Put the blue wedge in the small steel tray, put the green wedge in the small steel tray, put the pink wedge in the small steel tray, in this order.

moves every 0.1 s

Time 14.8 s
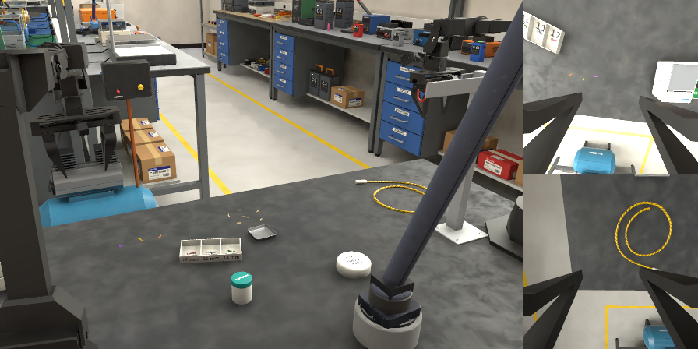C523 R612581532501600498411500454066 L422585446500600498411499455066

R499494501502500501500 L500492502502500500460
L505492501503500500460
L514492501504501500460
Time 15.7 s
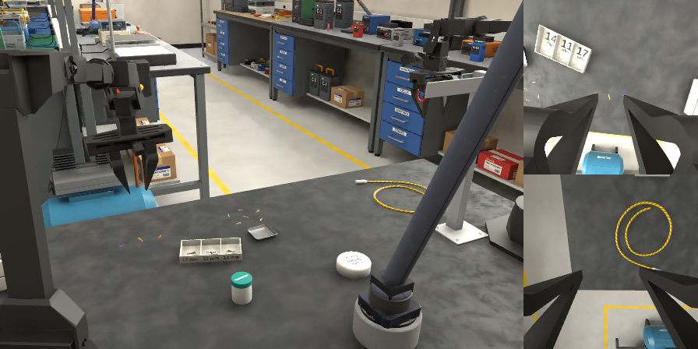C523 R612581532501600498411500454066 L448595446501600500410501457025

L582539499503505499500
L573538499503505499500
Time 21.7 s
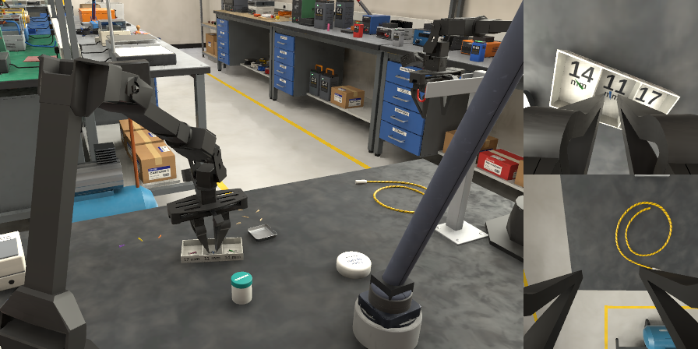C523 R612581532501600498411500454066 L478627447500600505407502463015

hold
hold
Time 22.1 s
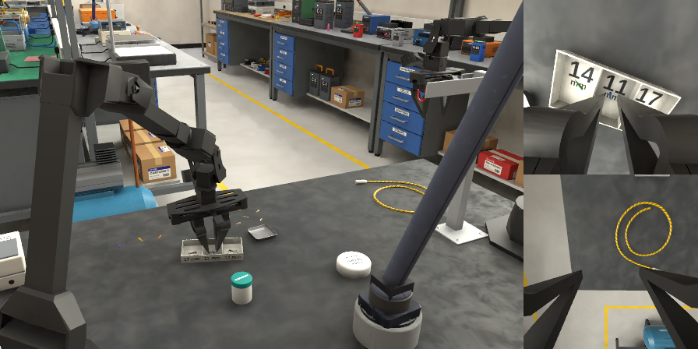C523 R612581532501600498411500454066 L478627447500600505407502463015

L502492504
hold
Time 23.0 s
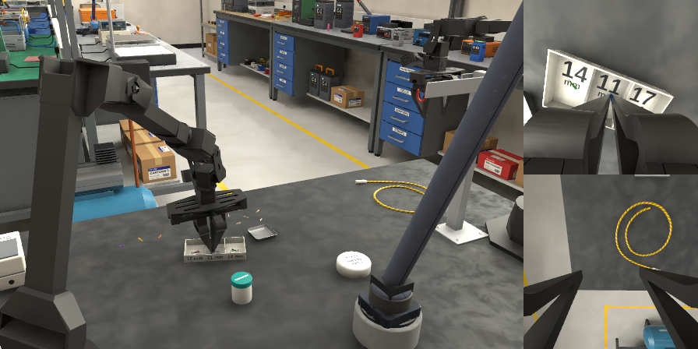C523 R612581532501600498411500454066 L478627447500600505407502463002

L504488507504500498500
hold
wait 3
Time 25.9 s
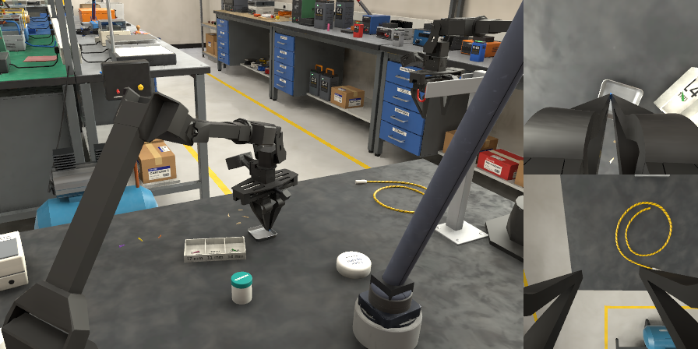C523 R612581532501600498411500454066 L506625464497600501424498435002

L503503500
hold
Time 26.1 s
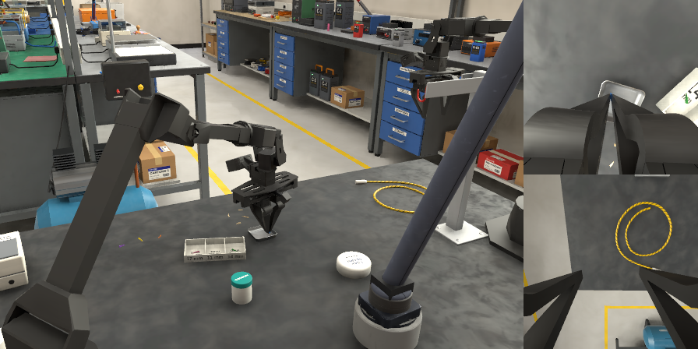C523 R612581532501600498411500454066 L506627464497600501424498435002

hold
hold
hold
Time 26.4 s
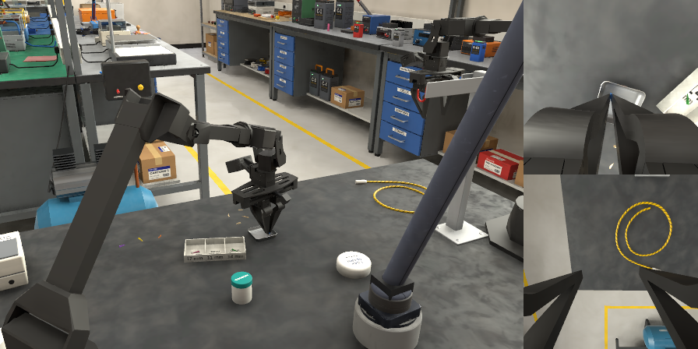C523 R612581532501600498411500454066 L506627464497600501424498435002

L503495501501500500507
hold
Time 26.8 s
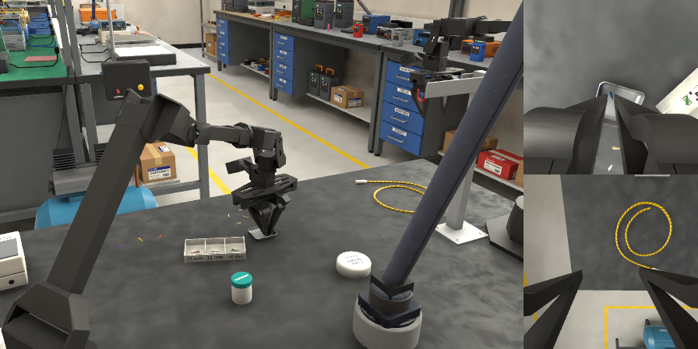C523 R612581532501600498411500454066 L505628464497600500424497435008

hold
hold
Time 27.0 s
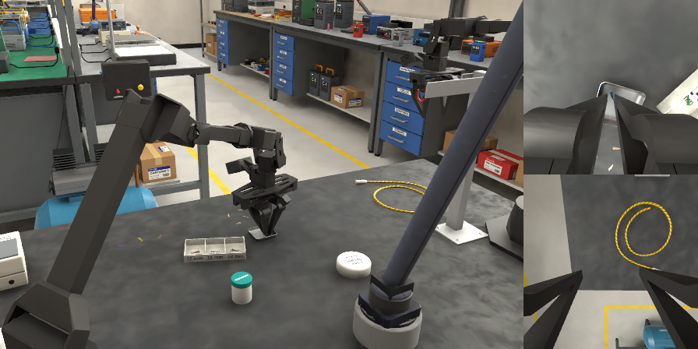C523 R612581532501600498411500454066 L506628464497600500424498435008

hold
hold
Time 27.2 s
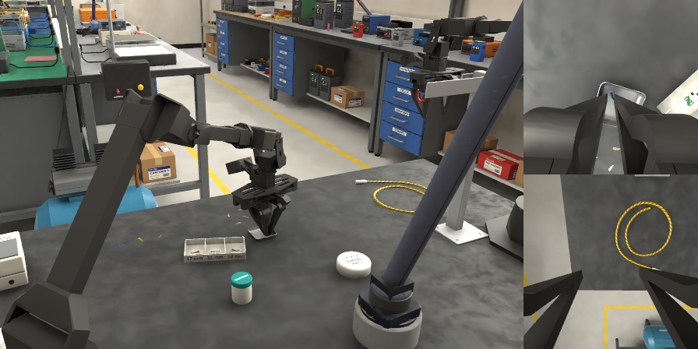C523 R612581532501600498411500454066 L506628464497600500424498435008

hold
hold
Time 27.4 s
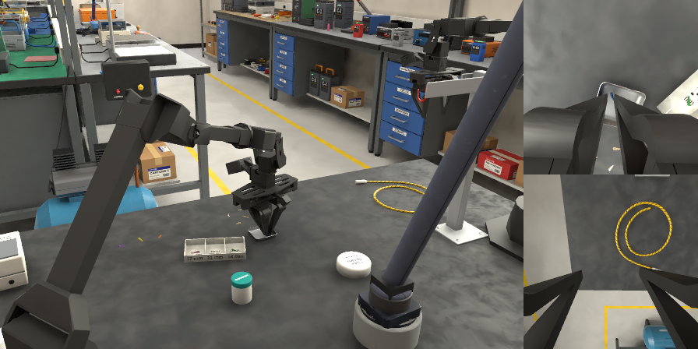C523 R612581532501600498411500454066 L506628464497600500424498435008

hold
L501474504504497498500
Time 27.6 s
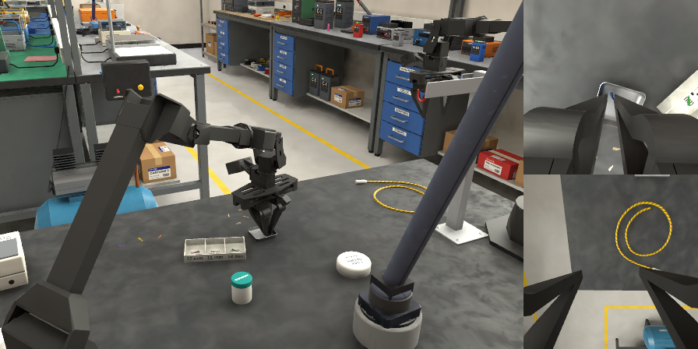C523 R612581532501600498411500454066 L506628464497600500424498435008

L498458506505494496500
L489450497504490496500
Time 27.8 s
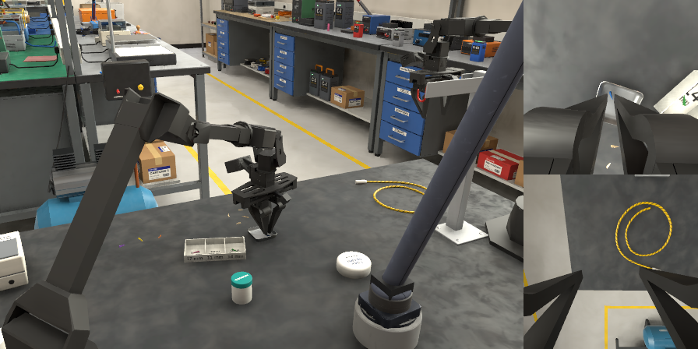C523 R612581532501600498411500454066 L505625464497600500426498433008

L478449488503487496510
L466463475501484497500
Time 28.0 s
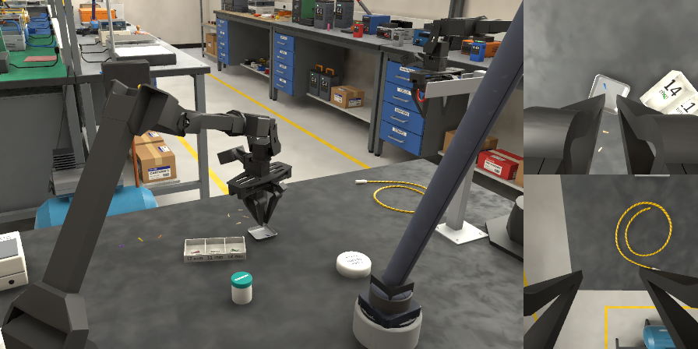C523 R612581532501600498411500454066 L502619461498600500431499428017

L461478468500483498500
L465489469500484498500
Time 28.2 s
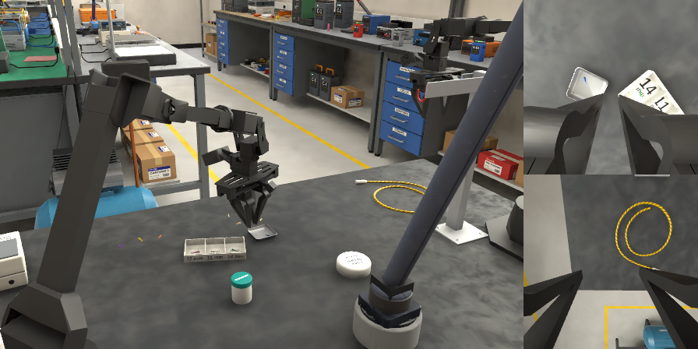C523 R612581532501600498411500454066 L496618455498600498438498422018

L472497475501486498500
L483505484500489498500
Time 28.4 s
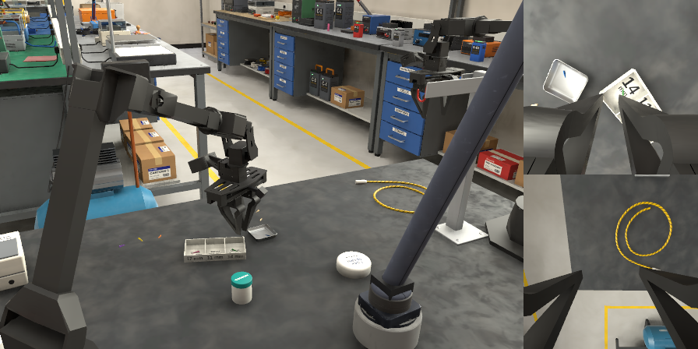C523 R612581532501600498411500454066 L491620451499600497443497418018

L491510491499493499500
L496507497
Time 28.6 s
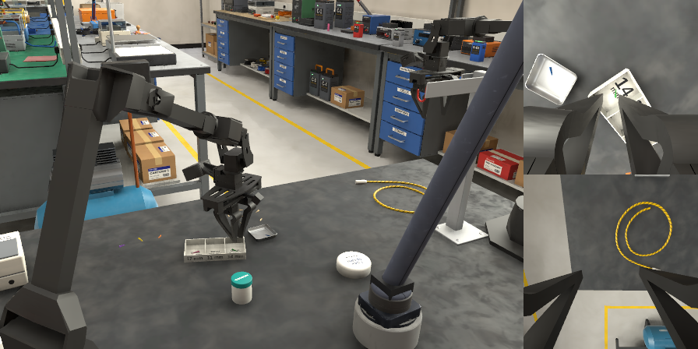C523 R612581532501600498411500454066 L490622449499600496446496416018

hold
L499500501
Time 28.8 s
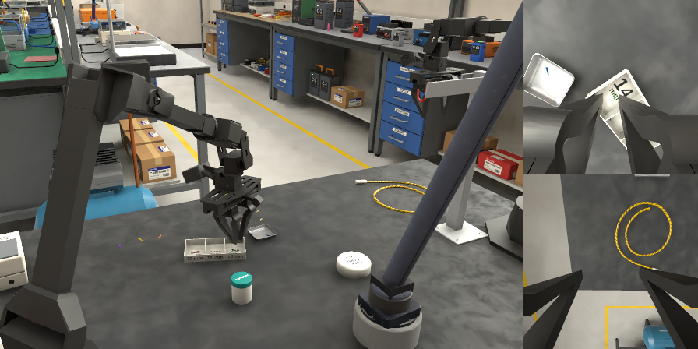C523 R612581532501600498411500454066 L490623449499600495446496416018

hold
hold
L500498501
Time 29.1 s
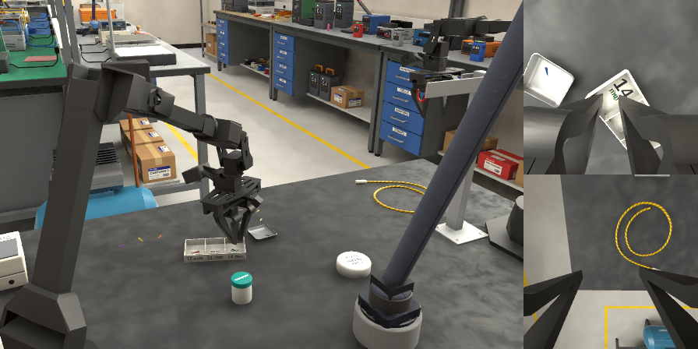C523 R612581532501600498411500454066 L490623449499600495446496416018

L501500500
L503503498500500500500
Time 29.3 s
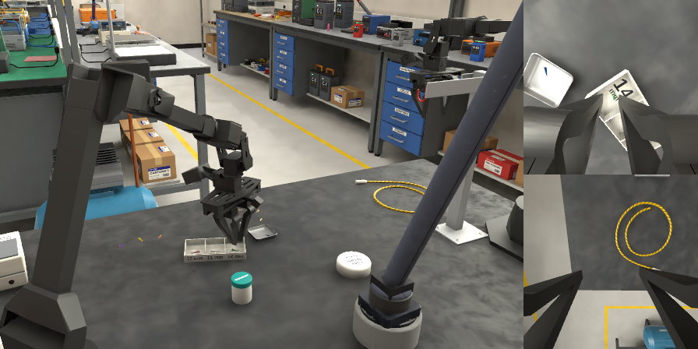C523 R612581532501600498411500454066 L490624449499600495447496416018

L504506496
L505507496
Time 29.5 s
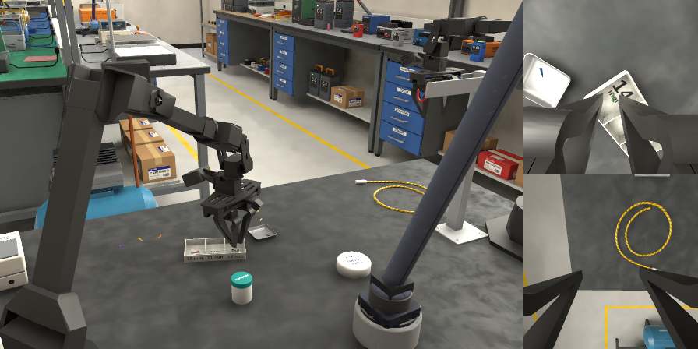C523 R612581532501600498411500454066 L490625448499600495447495416018

L505508497
L504506498
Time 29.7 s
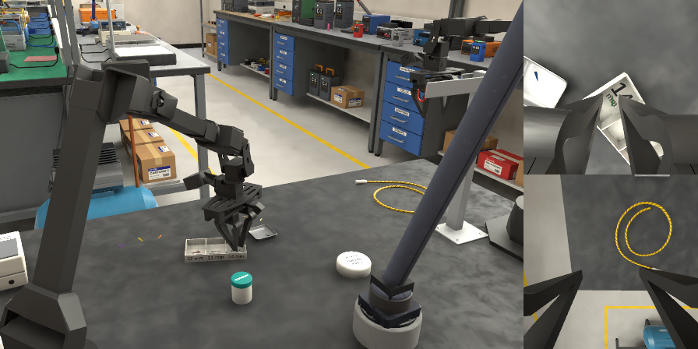C523 R612581532501600498411500454066 L490627448499600495446495416018

L503504500
L503501500
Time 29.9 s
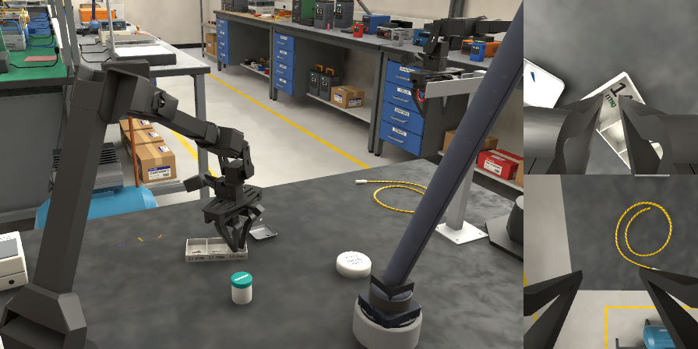C523 R612581531501600498411500454066 L491628448499600495446495416018

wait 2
L503495501501500499500
L502491503502500499488
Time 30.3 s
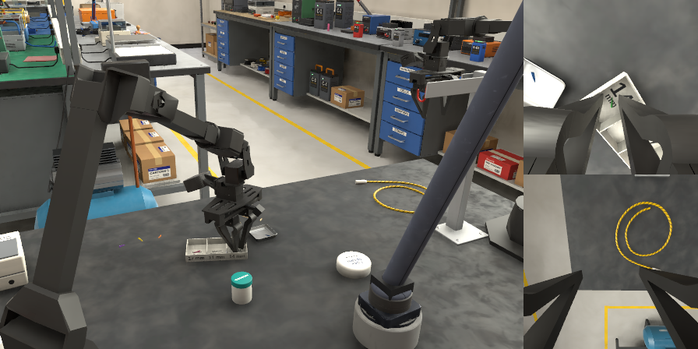C523 R612581531501600498411500454066 L491628448499600495446495416018

L502490503
hold
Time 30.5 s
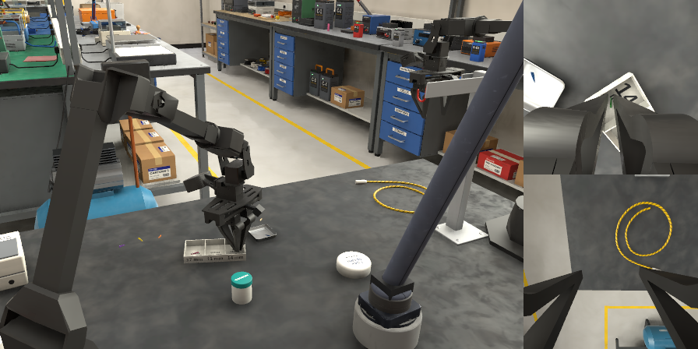C523 R612581531501600498411500454066 L490628448499600495446495416002

hold
hold
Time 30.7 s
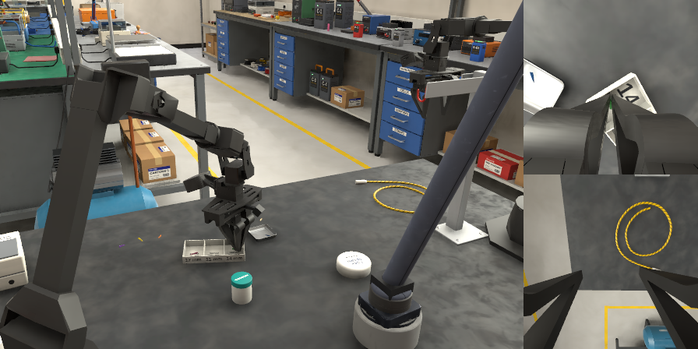C523 R612581531501600498411500454066 L490628448498600495446495416002

L503488505
L503486506503500498500
hold
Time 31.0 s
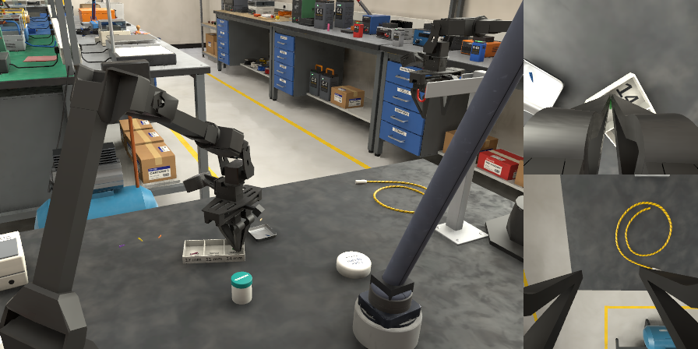C523 R612581531501600498411500454066 L490628447498600494446494416002

L504486507504500498500
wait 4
L504479508505499498500
L506467510506496498500
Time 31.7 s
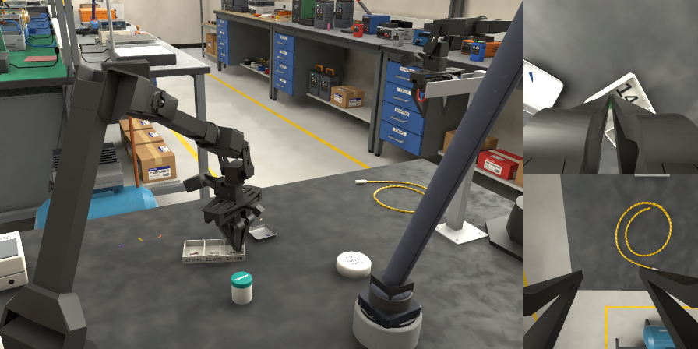C523 R612581531501600498411500454066 L490627447498600494447494416002

L509460512506492498500
L513461516505487499500
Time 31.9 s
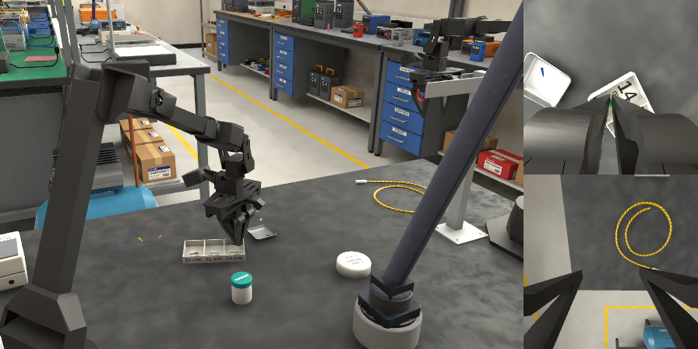C523 R612581531501600498411500454066 L491623449498600495451495413002

L518467523505483499500
L523473532505480500500
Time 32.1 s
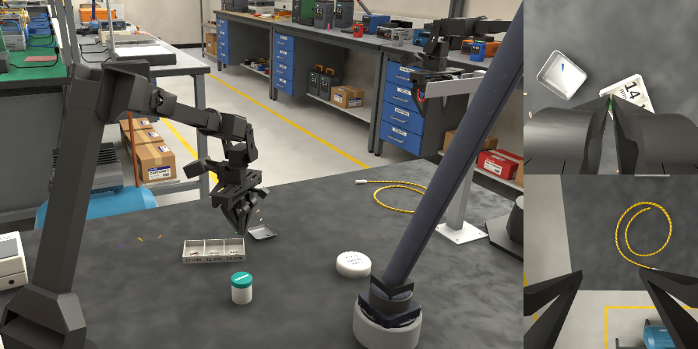C523 R612581531501600498411500454066 L493619452499600497461496408002

L526484537505479500500
L526494539505479500500
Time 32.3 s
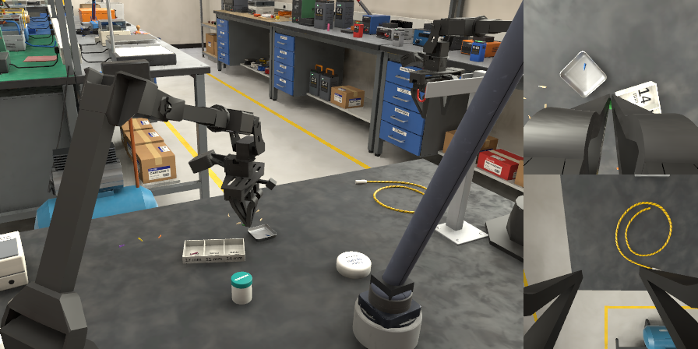C523 R612581531501600498411500454066 L496618457498600498472497404002

L524501535505480499500
L521505529505482499500
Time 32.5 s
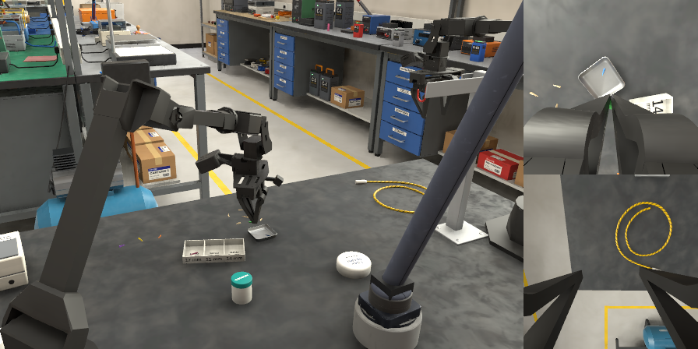C523 R612581531501600498411500454066 L500620462498600499484499401002

L516505520505486499500
L511503512504491499500
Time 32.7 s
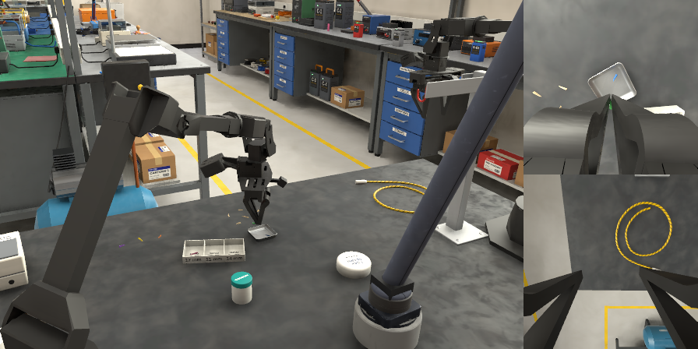C523 R612581531501600498411500454066 L501622464497600500492500400002

L507499507503496499500
hold
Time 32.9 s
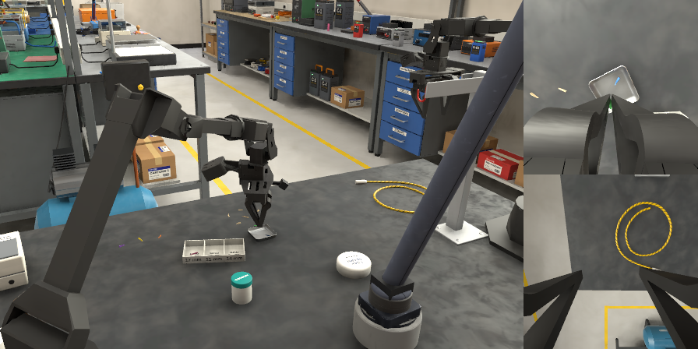C523 R612581531501600498411500454066 L501624465497600500494500400002

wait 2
L505491505
L503493505
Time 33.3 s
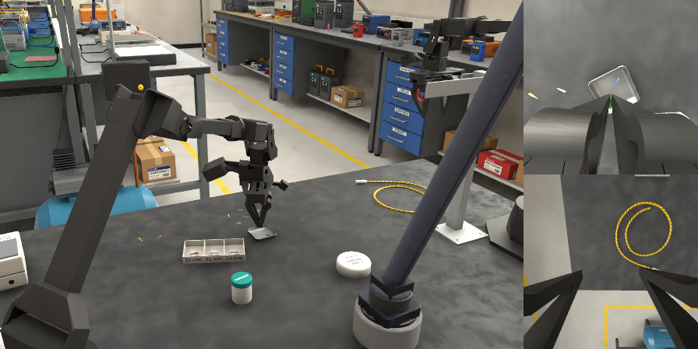C523 R612581531501600498411500454066 L501624465497600500494500400002

L501497504502500499500
L499501504
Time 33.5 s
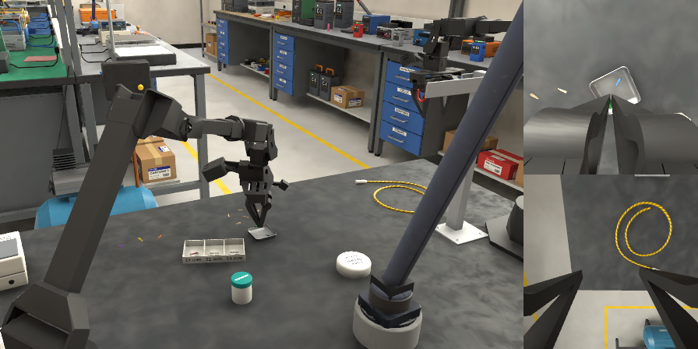C523 R612581531501600498411500454066 L502624465498600500494500400002

L496504504
L495506504
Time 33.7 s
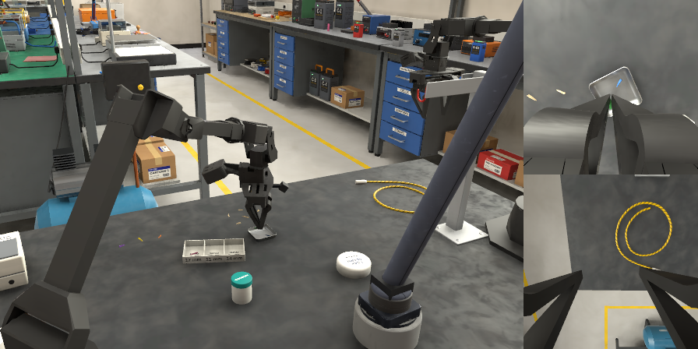C523 R612581531501600498411500454066 L502625465498600500494500400002

L495504503
L497502503
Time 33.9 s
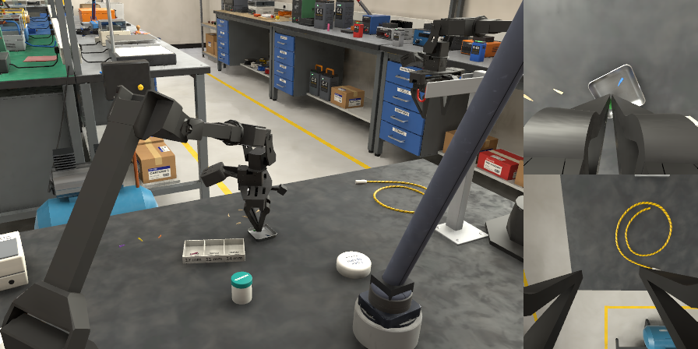C523 R612581531501600498411500454066 L501627465498600500494500400002

hold
hold
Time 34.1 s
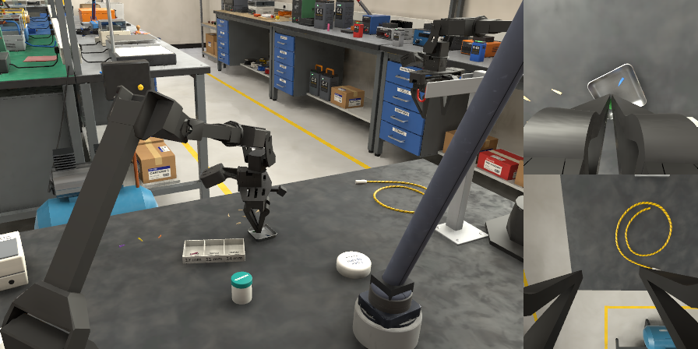C523 R612581531501600498411500454066 L501628465498600500494500400002

hold
hold
L499495502501500500507
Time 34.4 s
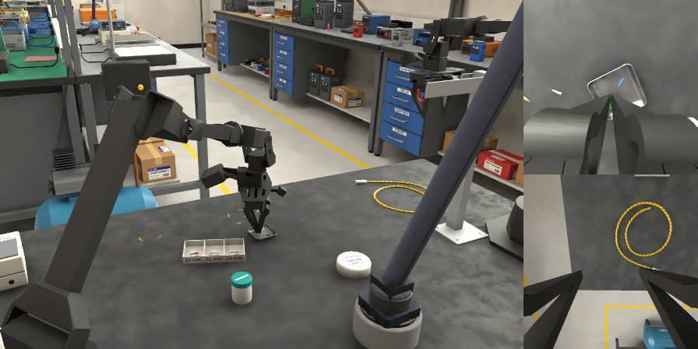C523 R612581531501600498411500454066 L501628465498600500494500400002

hold
hold
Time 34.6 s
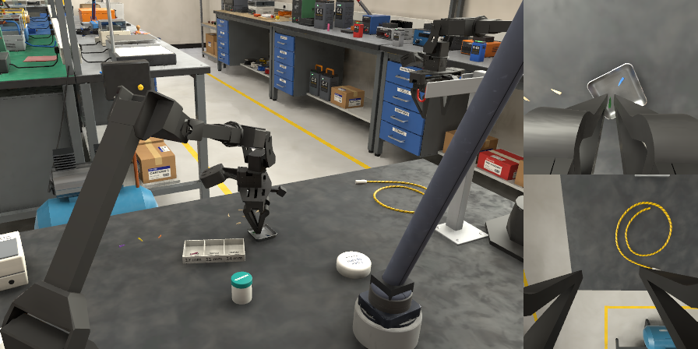C523 R612581531501600498411500454066 L501628465497600500494500400007

hold
hold
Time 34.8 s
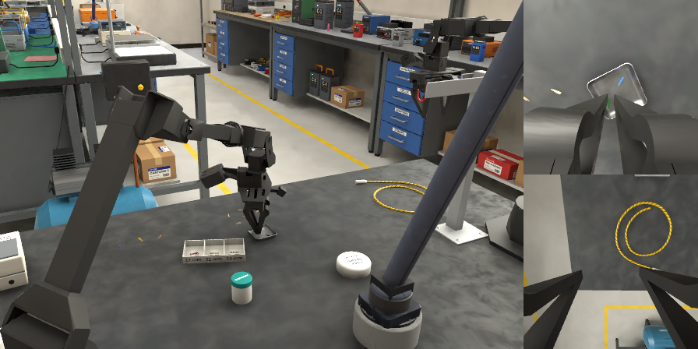C523 R612581531501600498411500454066 L501628465497600500494500400007

hold
hold
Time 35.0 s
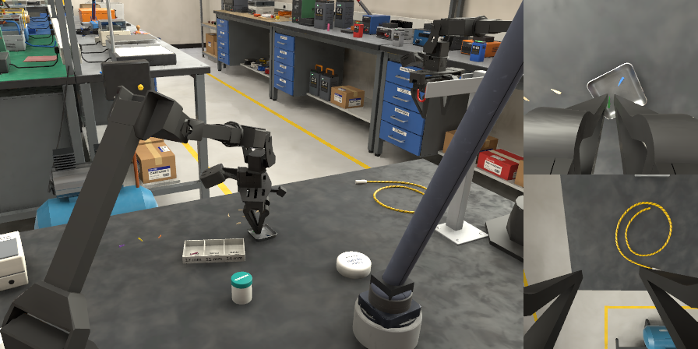C523 R612581531501600498411500454066 L500628465497600500494500400007

hold
L500492503502499499500
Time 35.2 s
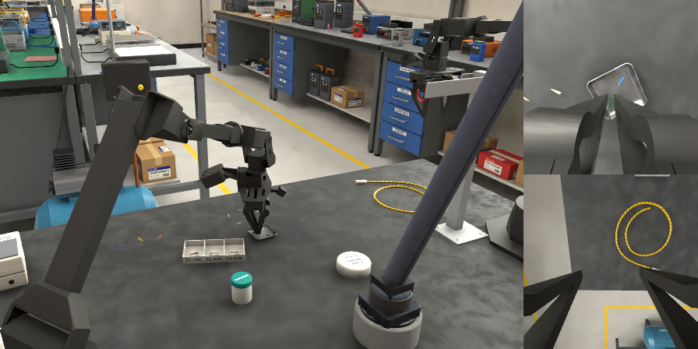C523 R612581531501600498411500454066 L500628465497600500494500400007

L499479504503497499500
L496465505505493498500
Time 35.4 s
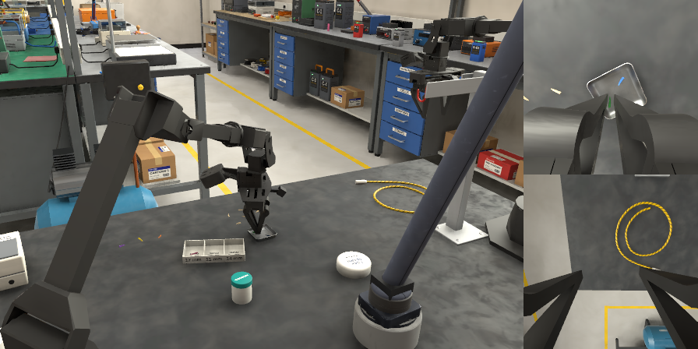C523 R612581531501600498411500454066 L500628465497600500495500400007

L486456499506488498500
L475450492507483498510
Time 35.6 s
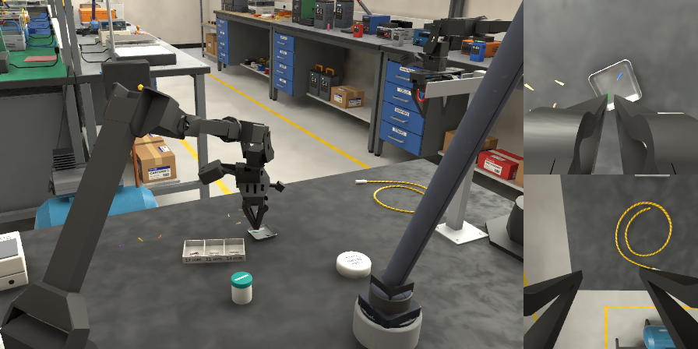C523 R612581531501600498411500454066 L499623464497600501501501400007

L455457480506479499500
L440467470505477500500
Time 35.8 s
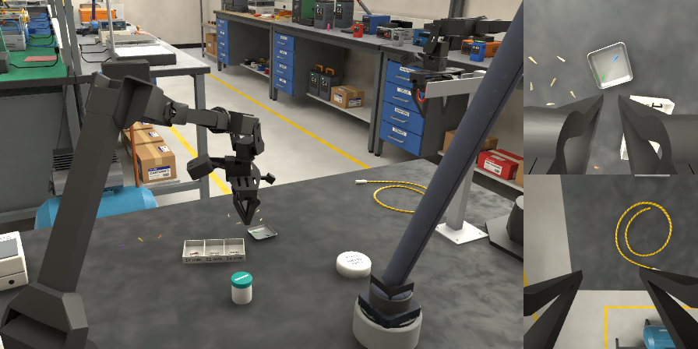C523 R612581531501600498411500454066 L492619460496600502512503401017

L433479464505476500500
L435489464505477500500
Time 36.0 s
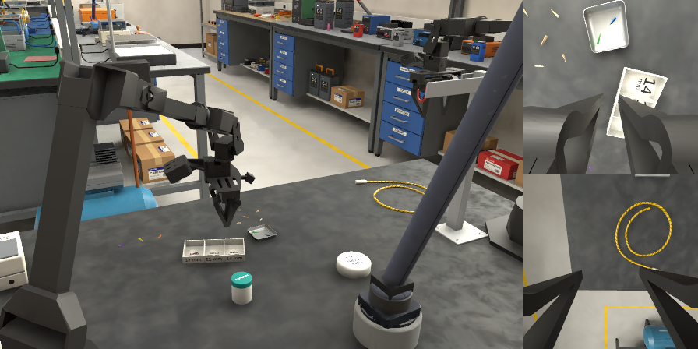C523 R612581531501600498411500454066 L482617454495600503526504403017

L450496470504479500500
L465501477504482500500
